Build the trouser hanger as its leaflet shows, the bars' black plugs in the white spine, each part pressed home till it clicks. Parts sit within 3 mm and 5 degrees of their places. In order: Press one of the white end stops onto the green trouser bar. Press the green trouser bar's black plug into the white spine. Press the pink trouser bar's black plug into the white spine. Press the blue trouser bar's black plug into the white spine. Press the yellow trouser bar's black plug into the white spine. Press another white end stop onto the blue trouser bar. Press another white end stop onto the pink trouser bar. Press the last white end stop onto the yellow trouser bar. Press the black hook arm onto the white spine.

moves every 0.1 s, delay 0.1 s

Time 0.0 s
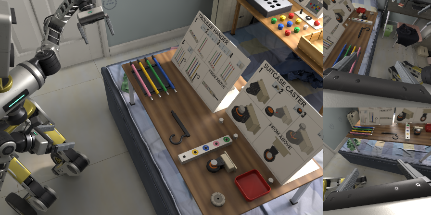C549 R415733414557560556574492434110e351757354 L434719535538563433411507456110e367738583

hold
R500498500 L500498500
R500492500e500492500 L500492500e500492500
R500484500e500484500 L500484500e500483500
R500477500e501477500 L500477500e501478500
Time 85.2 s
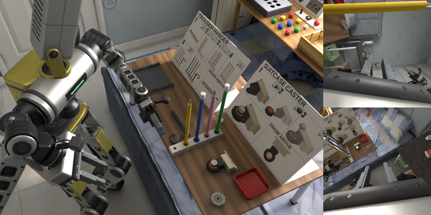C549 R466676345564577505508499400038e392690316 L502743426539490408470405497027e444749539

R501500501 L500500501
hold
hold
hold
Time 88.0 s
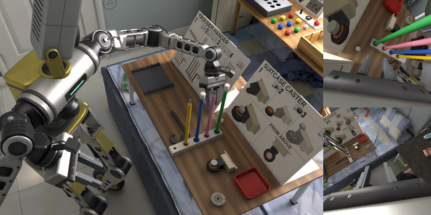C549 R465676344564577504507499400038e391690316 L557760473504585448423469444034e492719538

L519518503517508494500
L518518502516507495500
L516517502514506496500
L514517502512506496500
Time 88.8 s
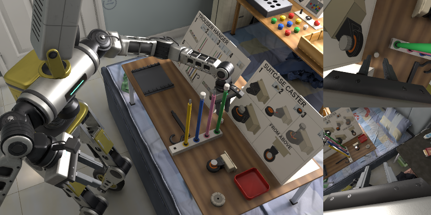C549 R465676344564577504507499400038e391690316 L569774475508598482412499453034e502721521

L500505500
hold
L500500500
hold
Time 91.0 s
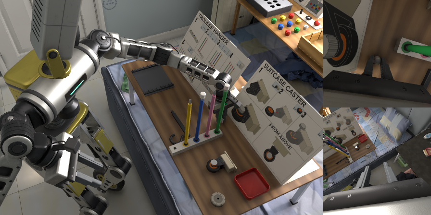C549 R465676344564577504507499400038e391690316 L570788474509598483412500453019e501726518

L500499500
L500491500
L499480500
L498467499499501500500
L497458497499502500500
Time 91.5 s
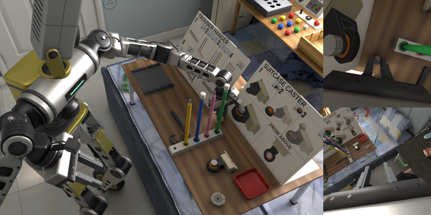C549 R465676344564577504507499400038e391690316 L569782474509598483412500453019e502724519

L495452497499502500500
L494448496498503500500
L493445496498503500500
L492445495498503500500e505480506
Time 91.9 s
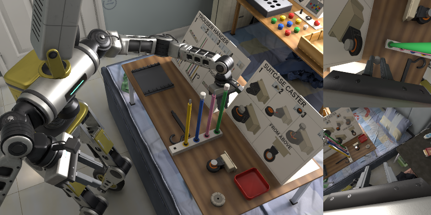C549 R465676344564577504507499400038e391690316 L567761473509598480410500457019e502719523

L492446495498504500500
L492446495498504500500
L491445494498504500500
L490446494499504500500
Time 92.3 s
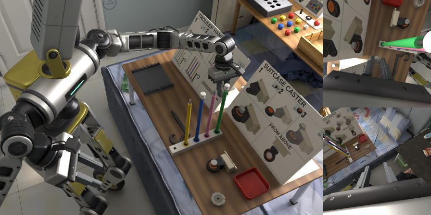C549 R465676344564577504507499400038e391690316 L564738471509597477408499461019e505711524

L488447493500505500500
L486448492500506500500e508471494
L483453490501508500500e505465499
L480460489502509500500e503466500
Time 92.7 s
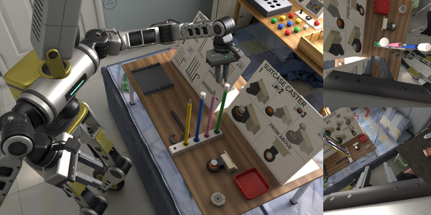C549 R465676344564577504507499400038e391690316 L558715468507597476405500469019e508702522

Re499501500 L479472487503509501500e502473497
L481483486503508501500e502481495
L487494485503506501500e502487494
L492501486e502489495
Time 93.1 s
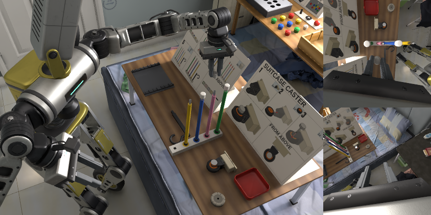C549 R464677344564577504507499400038e391690316 L550705462504598480402500481019e509690521

L497503489501501500500e501493497
L500503493e501497497
L501502496e500498499
hold
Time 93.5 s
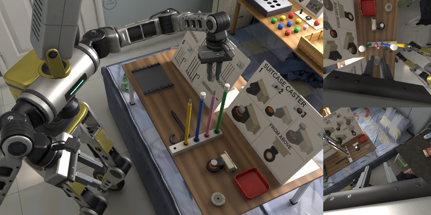C549 R464677344564577504507499400038e391690316 L549706458503598481401500483019e509687519

hold
hold
hold
L501502494e501497497
L503505487e501494495
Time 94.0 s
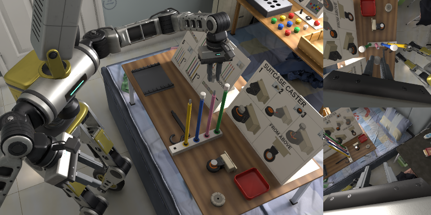C549 R465676344564577504507499400038e391690316 L549706458504598481402500483019e509686519

L504507484500501500500
L503508485
L502508490
L501506494
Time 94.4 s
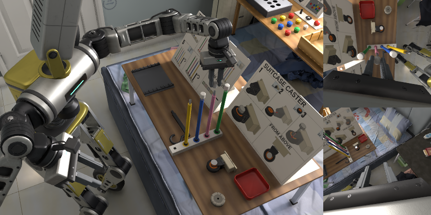C549 R465676344564577504507499400038e391690316 L550708452503598481401500484019e511685516

hold
hold
hold
L500501501
hold
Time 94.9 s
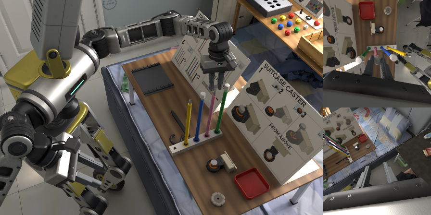C549 R465676344564577504507499400038e391690316 L550710451503598481401500484019e511686515

L500503500
L500504500
L500506500
L500506500
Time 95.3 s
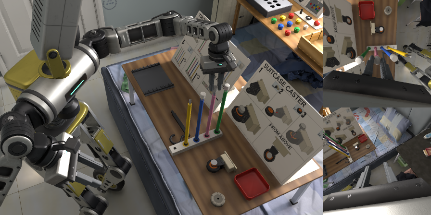C549 R465676344564577504507499400038e391690316 L550711451503598481401500483019e511686515

L500506500
L500505500
L500505500
L500505500
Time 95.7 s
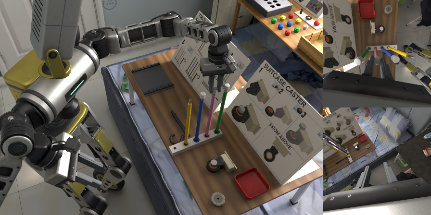C549 R465676344564577504507499400038e391690316 L550713451503598481401500483019e511687516

L500507500
L500510501
L500512501
L501514501
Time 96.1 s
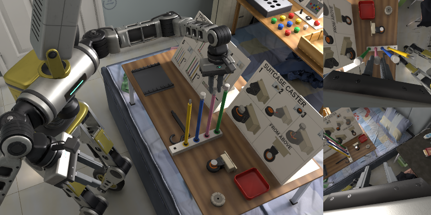C549 R464676344564577504507499400038e391690316 L550713451504598480401501483019e511688516

L501516500
L500518501
L501501500500500500500
L501500501501500501500
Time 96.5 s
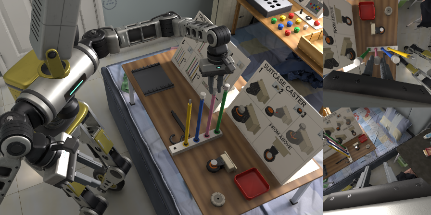C549 R464676344564576504507499400038e391690316 L550714451505598480401502484019e510688517

hold
hold
hold
hold
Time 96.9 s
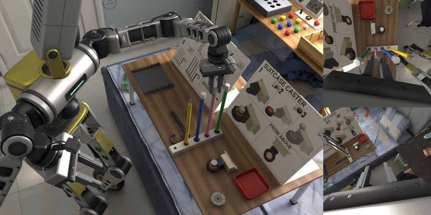C549 R464676344564577504507499400038e391690316 L551714451504598480401501483019e510688517

L500499500501500501519
L499499500
hold
hold
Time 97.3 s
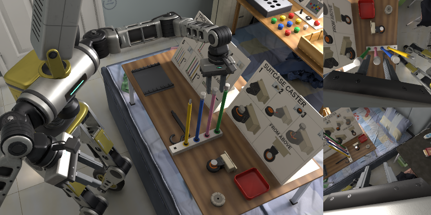C549 R465676344564577504507499400038e391690316 L550714451503598481401500483038e511688516

L500499501
L501494504
L501488508499499500500
L502485517498498500500
L503487528497497499500
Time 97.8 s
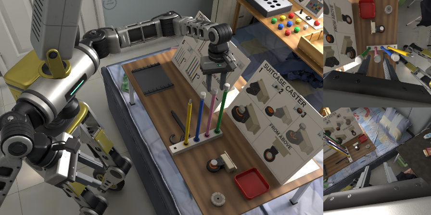C549 R465676344564577504507499400038e391690316 L551711452503598480401500483038e510687517

L505492539496496499500
L506498548495496499500
L506501552495495499500
L506503554495495498500
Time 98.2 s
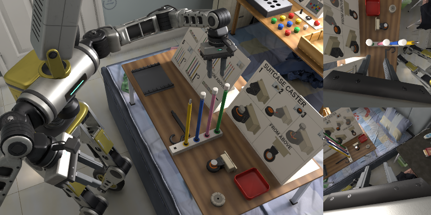C549 R465676344564577504507499400038e391690316 L553708468506597475402500478038e505688528

L507503554495495498500
L507503554495495498500
L507503554495494499500
L507504555495494499500
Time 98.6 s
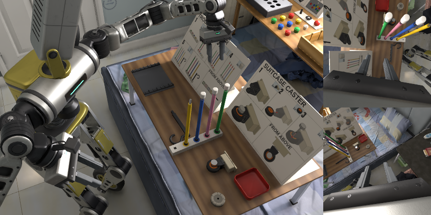C549 R465676344564577504507499400038e391690316 L555709491511594468404501471038e495690542

L507503555495495498500
L506504554495495498500
L507503554495495498500
L507503554495494499500
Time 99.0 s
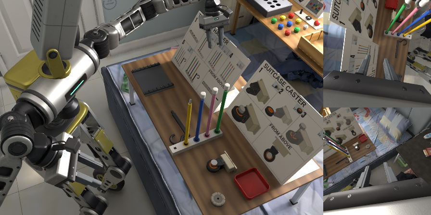C549 R465676344564577504507499400038e391690316 L558710514516591462407501463038e486691551

L507504549495495499500
L508504544496496499500
L510504535498497499500
L511505525499498499500e509497492
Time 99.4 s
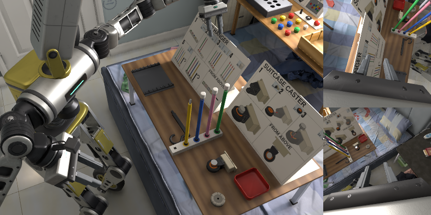C549 R464676344564577504507499400038e391690316 L561712535520588457410499456038e483691553

L512506516e511497491
L512506510e513496489
L512507508
L511505506500499500500
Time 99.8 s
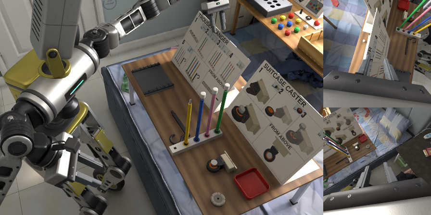C549 R464676344564577504507499400038e391689316 L566714544521587456411499455038e488689549

L508504505
L506503503
hold
L501501501
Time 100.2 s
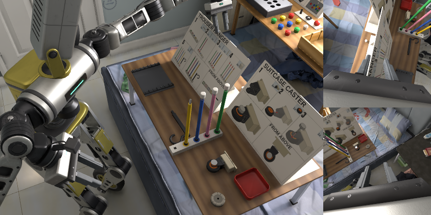C549 R465676344564577504507499400038e391690316 L569716546522587456411499454038e493688544

hold
hold
hold
L502505500500500500516
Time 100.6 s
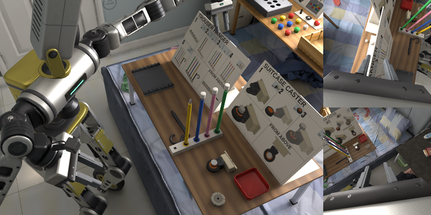C549 R465676344564577504507499400038e391690316 L570716546522587456411499454038e493688544

L504510501500500499500
L505516501
L503519501500501499500
L502521500
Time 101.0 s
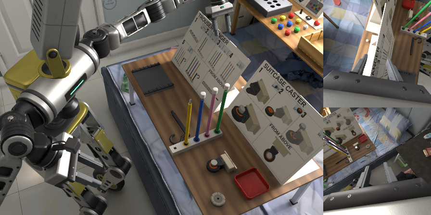C549 R465676344564577504507499400038e391690316 L571721546522587456411500455054e494689544

L501520500
L500516500
L499511501
L500506501
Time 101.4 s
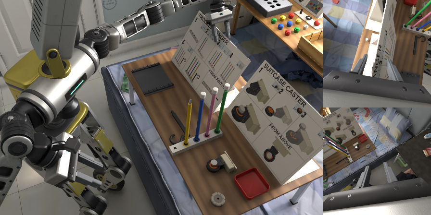C549 R465676344564577504507499400038e391690316 L571729546522587456411500455054e493692545

hold
hold
hold
L500499500500500500460
L500500500500500500460
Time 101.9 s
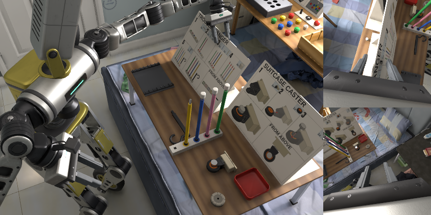C549 R465676344564577504507499400038e391690316 L571730547522587456411500455054e492693545

L500500500500500500460
L500500500500500500478
hold
L500501500500499499500
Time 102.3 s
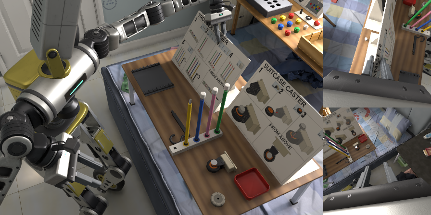C549 R464676344564577504507499400038e391689316 L571729546521587455411498455020e493693544

L496499498500499500500
L492498496500500501500
L489497495499500502500
L486496494499500504500
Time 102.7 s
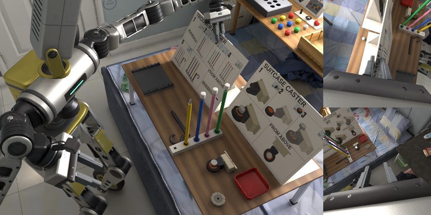C549 R464676344564577504507499400038e391690316 L568727545518586453411494455016e492693546

L484495493498500505500
L483495492498500505500
L482495492498499504500
L484492492499499504500
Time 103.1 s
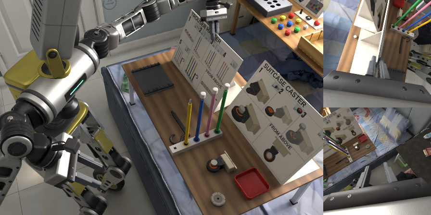C549 R464677344564577504507499400038e391690316 L560724541509585448412483456008e488692549

L487488494499500503500
L491483497500500501500
L490477501500499500500
L487476509500498500500
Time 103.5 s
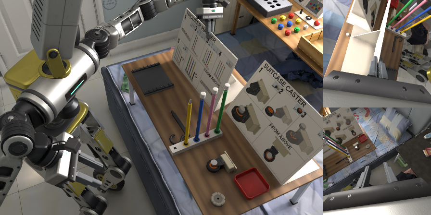C549 R465676344564577504507499400038e391690316 L555719538504584446413476456003e484692552

L483480517500497500500
L478487525500495499500
L474493532500492499500
L472496539500489500500
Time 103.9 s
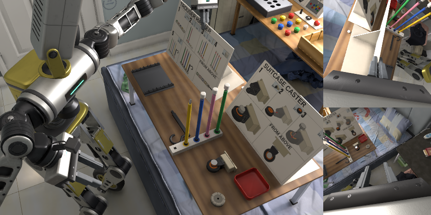C549 R465676344564577504507499400038e391690316 L548711545507584447415477452003e478690556

L474498541501487500500e469498515
L478501539501486499500e469500511
L482503536501485499500e473500509
L486507530501488500500
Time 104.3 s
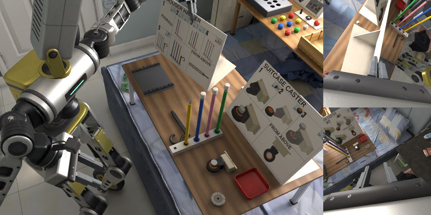C549 R465676344564577504507499400038e391690316 L537711561518584450425478437003e464688562

L491511521501491500500
L495516512500495500500
L497517506500498500500
L499515502
